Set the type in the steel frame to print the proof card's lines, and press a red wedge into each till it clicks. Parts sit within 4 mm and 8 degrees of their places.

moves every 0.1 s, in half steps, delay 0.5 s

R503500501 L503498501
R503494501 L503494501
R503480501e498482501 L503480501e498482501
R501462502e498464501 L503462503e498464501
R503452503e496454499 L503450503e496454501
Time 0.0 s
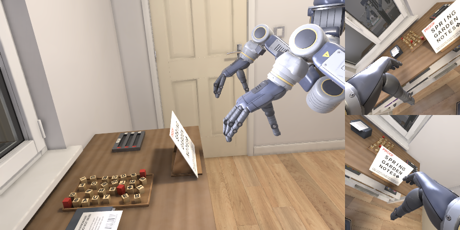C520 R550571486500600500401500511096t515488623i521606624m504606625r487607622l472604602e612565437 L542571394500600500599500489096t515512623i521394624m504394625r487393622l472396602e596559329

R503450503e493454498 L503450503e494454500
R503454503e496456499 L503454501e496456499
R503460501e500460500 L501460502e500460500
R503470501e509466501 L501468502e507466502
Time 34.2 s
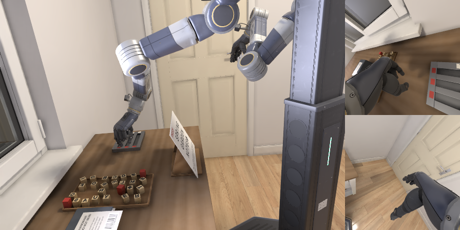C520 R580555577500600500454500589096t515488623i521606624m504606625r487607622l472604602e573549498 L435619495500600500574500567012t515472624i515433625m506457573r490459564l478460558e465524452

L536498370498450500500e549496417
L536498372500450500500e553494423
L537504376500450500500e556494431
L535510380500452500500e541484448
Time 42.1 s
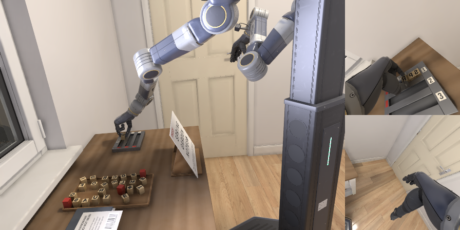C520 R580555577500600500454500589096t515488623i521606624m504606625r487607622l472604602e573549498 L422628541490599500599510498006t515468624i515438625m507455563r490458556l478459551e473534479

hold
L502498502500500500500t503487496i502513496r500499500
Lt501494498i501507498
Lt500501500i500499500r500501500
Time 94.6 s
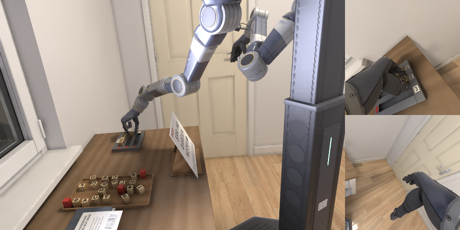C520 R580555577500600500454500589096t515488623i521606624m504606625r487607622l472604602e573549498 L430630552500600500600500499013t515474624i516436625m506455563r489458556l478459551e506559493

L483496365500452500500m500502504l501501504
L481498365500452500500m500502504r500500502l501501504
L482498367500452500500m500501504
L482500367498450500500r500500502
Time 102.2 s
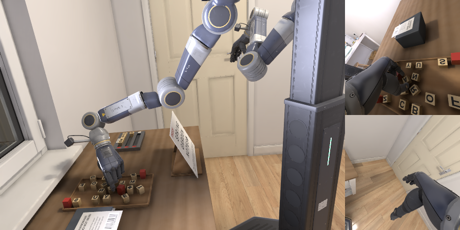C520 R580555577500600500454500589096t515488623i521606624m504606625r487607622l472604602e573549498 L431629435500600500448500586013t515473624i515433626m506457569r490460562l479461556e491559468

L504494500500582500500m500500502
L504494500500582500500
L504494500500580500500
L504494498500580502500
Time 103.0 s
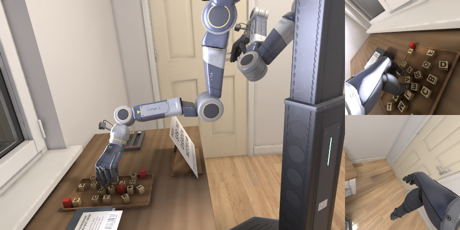C520 R580555577500600500454500589096t515488623i521606624m504606625r487607622l472604602e573549498 L431626436501600500559500581013t515473624i515433626m507457574r490460566l478461559e524574462

L504494498500578502500
L504494496502580500500
L504494498502582500500
L506496497500582500500
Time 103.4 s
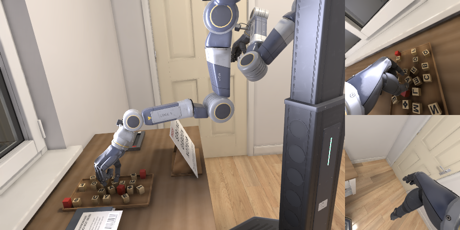C520 R580555577500600500454500589096t515488623i521606624m504606625r487607622l472604602e573549498 L431625435501600500594500534013t515473624i515433626m507457574r490460566l478461559e532575460

L508500497500582500500
L508502497500582500500
L506500497500570500500
L504498498500538500500
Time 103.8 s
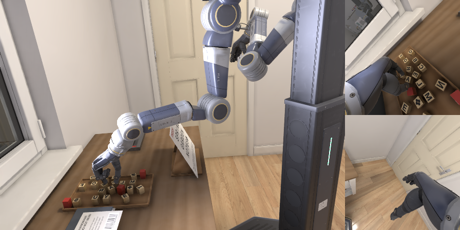C520 R580555577500600500454500589096t515488623i521606624m504606625r487607622l472604602e573549498 L431624435500600500597500476013t515473624i515433626m507457574r490460566l478461559e527574457

hold
hold
L502498500500500500500
L498500502
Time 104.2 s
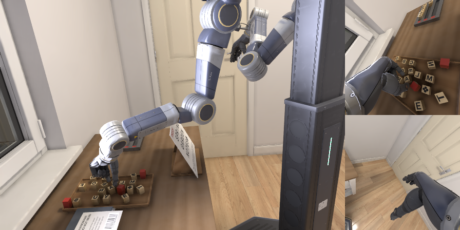C520 R580555577500600500454500589096t515488623i521606624m504606625r487607622l472604602e573549498 L432624435500600500566500425013t515473624i515433626m507457574r490460566l478461559e514571451

L494502503500502500500
L494504505
L494504505500502500500
L496504502
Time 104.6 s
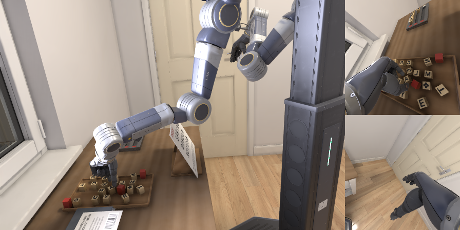C520 R580555577500600500454500589096t515488623i521606624m504606625r487607622l472604602e573549498 L432624435500600500558500418013t515473624i515433626m507457574r490460566l478461559e510570449

L500508500
L502510500
L502510498
L502508498
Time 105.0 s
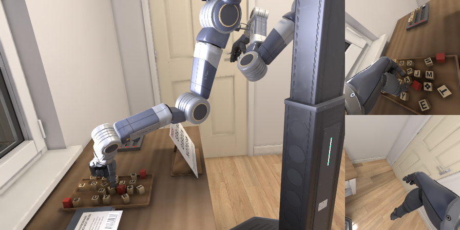C520 R580555576500600500454500589096t515488623i521606624m504606625r487607622l472604602e573549498 L431625435500600500557500418013t515473624i515433626m507457574r490460566l478461559e509569449

L502508500
L502510500
L504510500
L504510500
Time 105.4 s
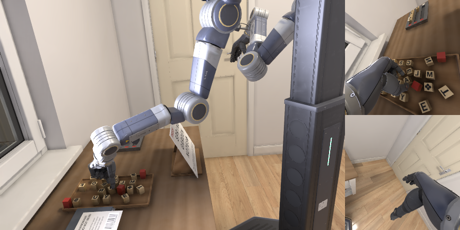C520 R580555577500600500454500589096t515488623i521606624m504606625r487607622l472604602e573549498 L430627436500600500556500417013t515473624i515433626m507457574r490460566l478461559e508569449

L502508500
hold
hold
Lt500498500i500504500
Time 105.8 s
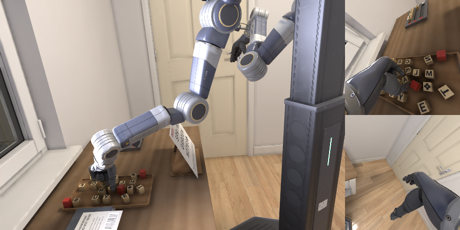C520 R580555577500600500454500589096t515488623i521606624m504606625r487607622l472604602e573549498 L430630436500600500556500417013t515473624i515433626m507457574r490460566l478461559e508569448

Lt500495500i500506500
Li501506500
Lt500496500
Lt500497499i501506498
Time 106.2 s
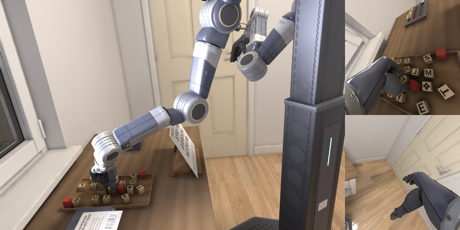C520 R580555577500600500454500589096t515488623i521606624m504606625r487607622l472604602e573549498 L430631436500600500557500418013t515473624i515433626m507457574r490460566l478461559e507569448

Lt501491497i502511496m500500498r500500498l500500498
Lt501485495i502516494m500500497r500500497l501500497
L504480500t502484495m500500497
L504458502500496502500m500500497r500500497l501499497
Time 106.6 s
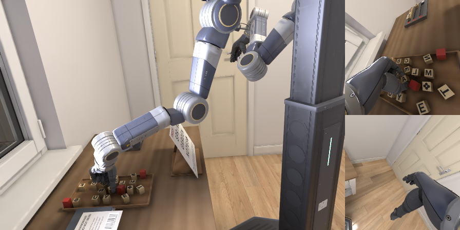C520 R580555577500600500454500589096t515488623i521606624m504606625r487607622l472604602e573549498 L430631436500600500557500418008t515470625i515437626m507457574r490460566l478461559e507569448

L502440526500488502500m500500497r500500497
L502430560500480504500m500500497l500500498
L503448594500474504500m500500497r500500497l500500498
L503476618502470504500
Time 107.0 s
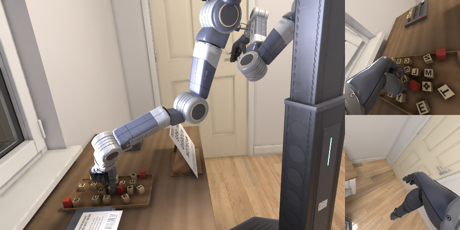C520 R580555577500600500454500589096t515488623i521606624m504606625r487607622l472604602e573549498 L430630436500600500557500418006t515469624i516440625m507457571r491460563l479461557e508569448

L504492628503468506500m500500497r499499497l500499498
L502496630503470506500
L502498630503470506500
L504500630503470506500m500499498r500499499l500499499
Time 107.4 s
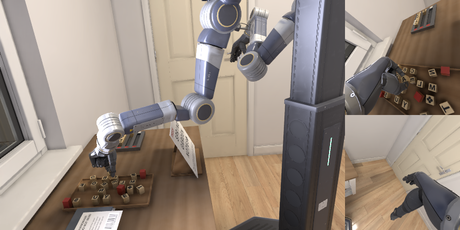C520 R580555576500600500454500589096t515488623i521606624m504606625r487607622l472604602e573549498 L430617448498600499567501426006t515469624i516440625m507457567r491460560l479460554e517572455

L504498630505470508500
L504498630505470508500
L504498630505468506500m500499499r500499499
L504498628505468506500
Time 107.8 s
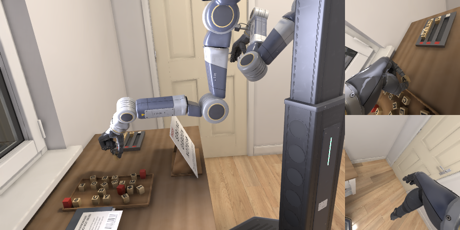C520 R580555577500600500454500589096t515488623i521606624m504606625r487607622l472604602e573549498 L430617472495600499581504441006t515469624i516440625m507456565r490459558l479459552e527574458

L504498628505470506500e449490533
L504498628505470506500
L501502622505468506500
L503510616505470506500
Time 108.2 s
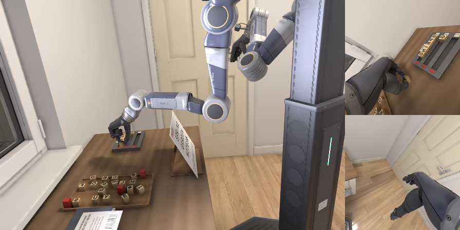C520 R580555577500600500454500589096t515488623i521606624m504606625r487607622l472604602e573549498 L431617505490600500593509464007t515469624i516440625m507455563r490458557l478459551e529574460

L504522582504478504500
L504532542504486502500
L503526514
hold
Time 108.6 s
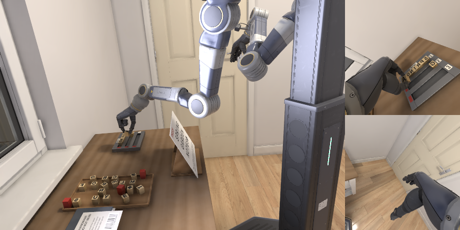C520 R580555577500600500454500589096t515488623i521606624m504606625r487607622l472604602e573549498 L431617529487599500598513483007t515469624i516440625m507455562r490458556l478459551e521572467

hold
hold
hold
L500502500
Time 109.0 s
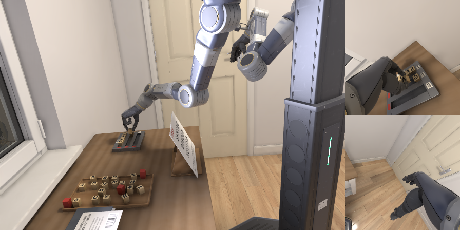C520 R580555577500600500454500589096t515488623i521606624m504606625r487607622l472604602e573549498 L431623545485599500599515497007t515469624i516440625m507455562r490458556l478459551e512567480

L498506500500498502500
L498508500
L500510500
L502510500
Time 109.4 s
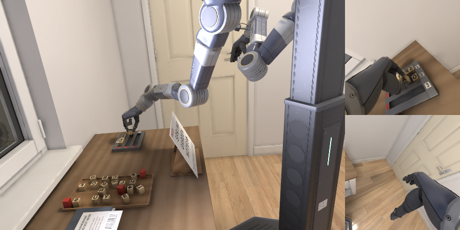C520 R580555577500600500454500589096t515488623i521606624m504606625r487607622l472604602e573549498 L431623545485599500599515497007t515469624i516440625m507455562r490458556l478459551e512567480

L502508502
L502506502
L502506500
L504502500
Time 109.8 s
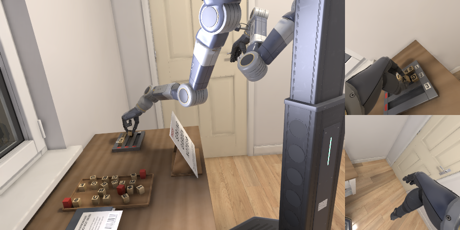C520 R580555577500600500454500589096t515488623i521606624m504606625r487607622l472604602e573549498 L430625545484599500599516498007t515469624i516440625m507455562r490458556l478459551e511566481

L506500499
L504502500501500492500
L498504500501500484500
L494506501500500480500
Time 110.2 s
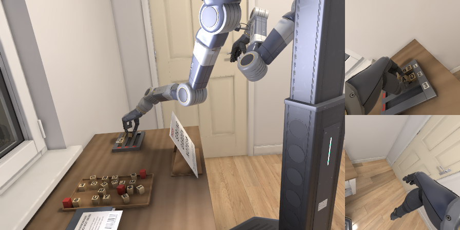C520 R580555577500600500454500589096t515488623i521606624m504606625r487607622l472604602e573549498 L430628545484599500599516498007t515469624i516440625m507455562r490458556l478459551e511566482

L494508501498500480500
L494504503499500486500
L499502506
Lt502484495i502513496r500499499
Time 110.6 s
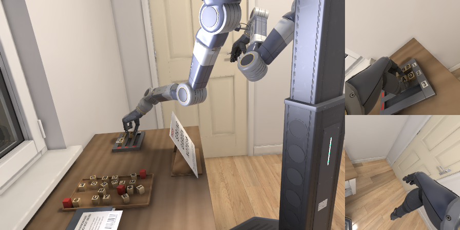C520 R580555577500600500454500589096t515488623i521606624m504606625r487607622l472604602e573549498 L430629546488599501599512498007t515469624i516440625m507455562r490458556l478459551e511566482

hold
hold
L502498500
hold
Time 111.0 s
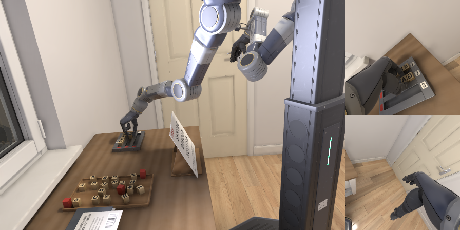C520 R580555577500600500454500589096t515488623i521606624m504606625r487607622l472604602e573549498 L429630546501600500600499498007t515470624i516440625m507455562r490458556l478459551e506562487

hold
hold
Lt502488497i502509497
Lt500497499i500503499
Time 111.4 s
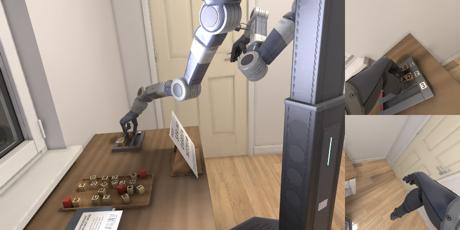C520 R580555577500600500454500589096t515488623i521606624m504606625r487607622l472604602e573549498 L430630547500600500600500498007t515470624i516440625m507455562r490457556l478459551e506562487

Lt500501500i500499500
Lt500502500i500498500
L502500498t500503500i500497500
hold
Li499497500
Li499496500
L502494498t500499500
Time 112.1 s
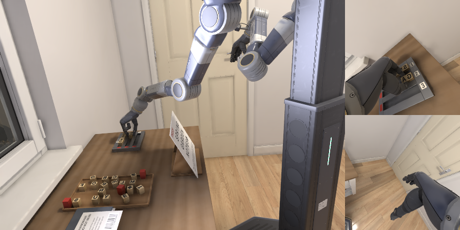C520 R580555577500600500454500589096t515488623i521606624m504606625r487607622l472604602e573549498 L430630547500600500600500498009t515471624i515439625m507455562r490457556l478459551e506562487

L502478498500502500500i499496501
L499460488500504500500
L498450456500512500500i500498500m500500502r500501502l500501502
L499452420500518500500m500501505r500502504
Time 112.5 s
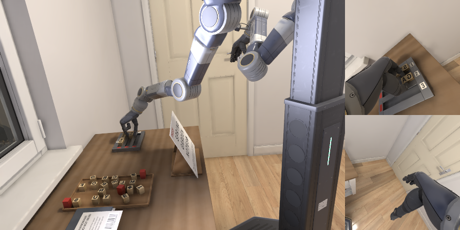C520 R580555577500600500454500589096t515488623i521606624m504606625r487607622l472604602e573549498 L430630547500600500600500498012t515474624i516438625m507455562r490457556l478459551e506562487

L498470392500522500500i501500500m500503506r500501503l501502505
L497488380500526500500m499501504r500501506
L496498376500526500500i500501500l500500502
L494500376500526500500m500500502r500501505l500500502
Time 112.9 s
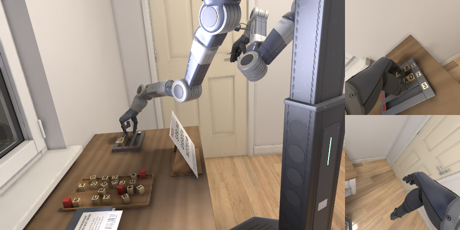C520 R580555577500600500454500589096t515488623i521606624m504606625r487607622l472604602e573549498 L429626546500600500600500497013t515473624i515434626m507455562r490457556l478459551e507563485

L496500376500526500500m500500502r500500502
L496498376500524500500m500500502r500500502l501501502
L496498376498524500500m500500502l500500502
L494500376498526500500m500500502l500500502
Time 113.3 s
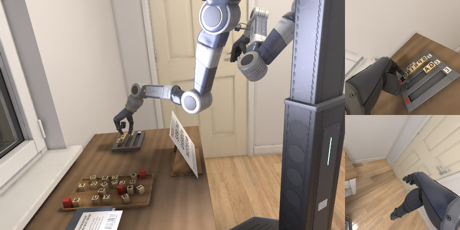C520 R580555576500600500454500589096t515488623i521606624m504606625r487607622l472604602e573549498 L428619521500600500598500478013t515473624i516433625m506457568r490459562l479461556e518572467

L494500376500526500500m500500502
L496498376500526500500m500500502
L496498376500526500500m500500502
L497500378498526500500m500499502
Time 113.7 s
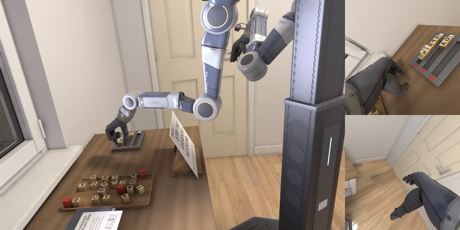C520 R580555577500600500454500589096t515488623i521606624m504606625r487607622l472604602e573549498 L427620498500600501593500463012t515473624i515433625m506457570r490460565l479461558e524574461

L495508384498524500500
L497516400500522500500
L500528434500516500500
L501532468498510500500
